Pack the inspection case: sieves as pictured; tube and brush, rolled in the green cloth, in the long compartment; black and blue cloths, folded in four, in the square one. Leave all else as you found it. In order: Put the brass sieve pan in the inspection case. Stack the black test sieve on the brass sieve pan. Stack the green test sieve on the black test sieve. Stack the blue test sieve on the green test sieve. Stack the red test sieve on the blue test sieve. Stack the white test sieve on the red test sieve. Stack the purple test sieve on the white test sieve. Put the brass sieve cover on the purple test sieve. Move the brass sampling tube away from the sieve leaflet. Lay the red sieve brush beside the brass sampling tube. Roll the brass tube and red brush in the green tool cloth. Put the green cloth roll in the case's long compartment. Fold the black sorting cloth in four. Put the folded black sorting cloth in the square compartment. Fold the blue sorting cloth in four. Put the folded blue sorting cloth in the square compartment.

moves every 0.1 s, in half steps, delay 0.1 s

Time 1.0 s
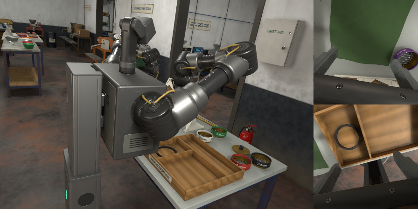C520 R540611487500600500546500411110e583523446 L504621578500600500454500589110e452537605

hold
E510496
E535485
E567471
E593459
E599456
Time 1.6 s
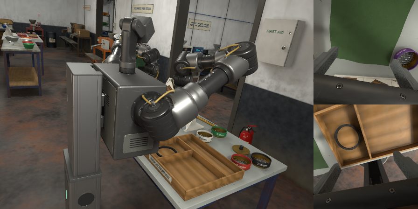C520 R540611487500600500546500411110e583523446 L504621578500600500454500589110e452537605

E584463
E554477
hold
hold
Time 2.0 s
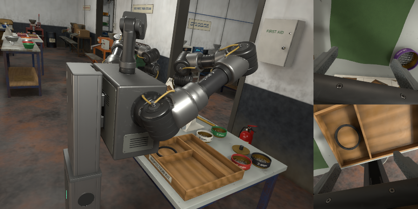C520 R540611487500600500546500411110e583523446 L504621578500600500454500589110e452537605

hold
hold
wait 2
E496500
E480500
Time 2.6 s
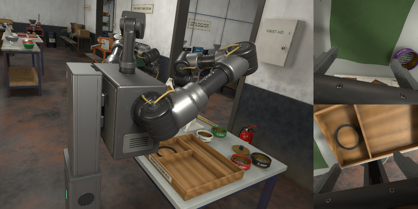C520 R540611487500600500546500411110e583523446 L504621578500600500454500589110e452537605

E451501
E417502
E385504
E360504
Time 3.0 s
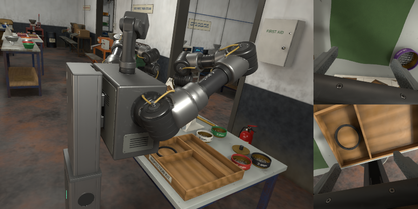C520 R540611487500600500546500411110e583523446 L504621578500600500454500589110e452537605

E347505
E345504
E356504
E377503
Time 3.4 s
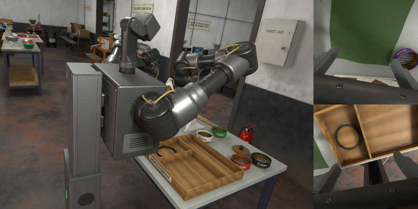C520 R540611487500600500546500411110e583523446 L504621578500600500454500589110e452537605

E409503
E445502
hold
hold
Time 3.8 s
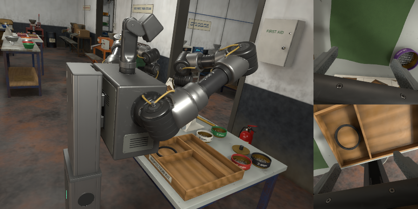C520 R540611487500600500546500411110e583523446 L504621578500600500454500589110e452537605

hold
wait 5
Re501498503 Le502498501
Re502498507 Le503494503
R500502500e503496509 Le505490504
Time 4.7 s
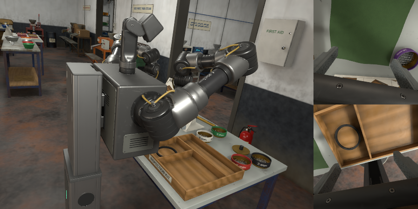C520 R540611487500600500546500411110e583523447 L504621578500600500454500589110e452537605

Re505494510 L500502500e507490504
Re505492510 Le507488504
Re507492513 Le509486505
Re506492514 Le511484506
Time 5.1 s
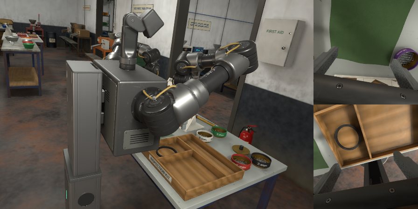C520 R540611487500600500546500411110e584522448 L504621578500600500454500589110e453535606

Re505490516 Le510482507
Re505492516 Le513482506
Re505490516 Le513480506
Re507492517 Le513480506
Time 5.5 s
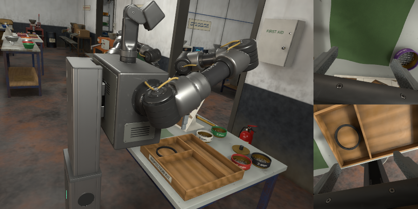C520 R540611487500600500546500411110e585520451 L504621578500600500454500589110e455532607

Re505490516 Le515480507
Re505492516 Le515480507
Re505492516 Le515480507
Re505492516 Le515478507
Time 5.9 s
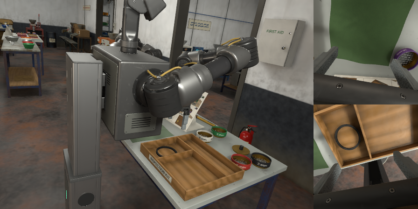C520 R540611487500600500546500411110e586518455 L504621578500600500454500589110e459526609

Re503492516 L501500498e515478505
Re504492514 Le513478504
Re502492513 Le513480504
Re503492511 Le511480504
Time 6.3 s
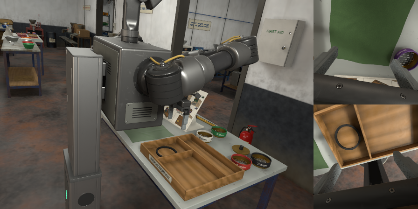C520 R540611487500600500546500411110e587517457 L504621578500600500454500589110e461523610

Re503494511 Le511482504
Re503494509 L500498500e511482504
Re501492509 Le513480504
Re501494509 Le514480502
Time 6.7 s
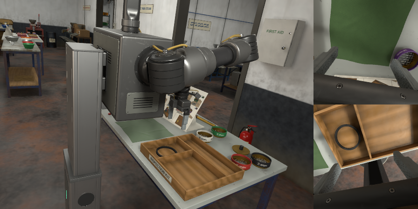C520 R540611487500600500546500411110e587515460 L504621578500600500454500589110e464520610

Re500494506 Le512482502
Re501494504 Le508486502
R499498497e501496504 Le504490501
L500496500
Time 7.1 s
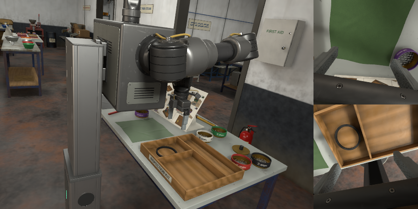C520 R540611487500600500546500411110e587514461 L504621578500600500454500589110e467516611

R500498500e499498502 Le504494501
hold
hold
hold
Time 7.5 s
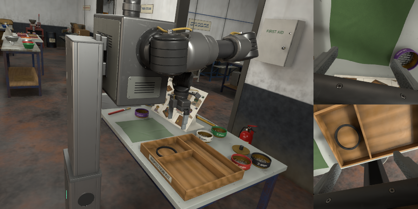C520 R540611487500600500546500411110e587514462 L504621578500600500454500589110e467515611

hold
hold
L491498516503500499500
L478498535e441516507
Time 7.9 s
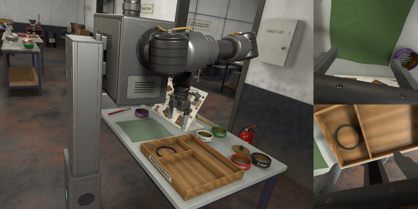C520 R540611487500600500546500411110e587514462 L504621578500600500454500589110e467515611

L462498561505500497500e408530507
L450498581507500498500e386538504
L441498595511500497500
L438496598511500497500
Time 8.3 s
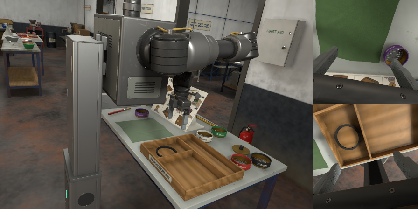C520 R540611487500600500546500411110e587514462 L497620591501600504454497589110e452519612

L440496598511500497500
L440496598511500497500
L439498600511500497500
L437498600511500497500
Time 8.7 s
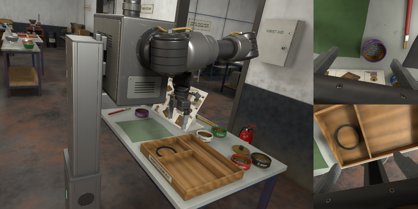C520 R540611487500600500546500411110e587514462 L483620613504599512454491588110e427523607

L437498600511500497500
L437498600511498497500
L442496599512498495500
L442496599511500497500
